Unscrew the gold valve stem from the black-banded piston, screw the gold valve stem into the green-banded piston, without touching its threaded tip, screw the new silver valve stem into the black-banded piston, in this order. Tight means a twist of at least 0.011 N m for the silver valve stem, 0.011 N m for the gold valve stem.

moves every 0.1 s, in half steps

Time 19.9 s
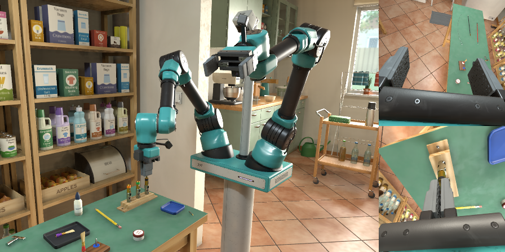C512 R461604514500600499580500439003 L521502438445539427420499560094

R500500500502400500500
R500500502500398500500
R500500502500398500500
R500500502502398500500
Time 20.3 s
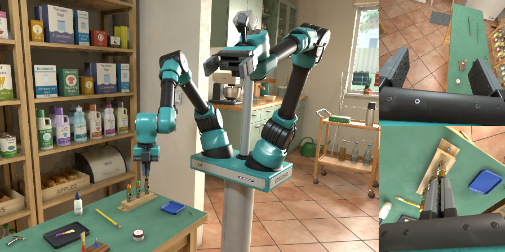C512 R461604514500600499599500511003 L521502438445539427420499560094

R500500500502398500500
R500500500500400500500
R500500502500396500500
R500500502500398500500
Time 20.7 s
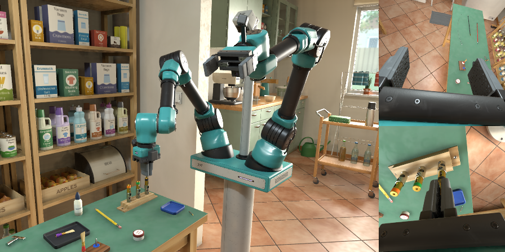C512 R462604514500600500562500578003 L521502438445539427420499560094

R500500502502400500500 L500500500
R500500500502398500500
R500500500500398500500
R500502500500398500500
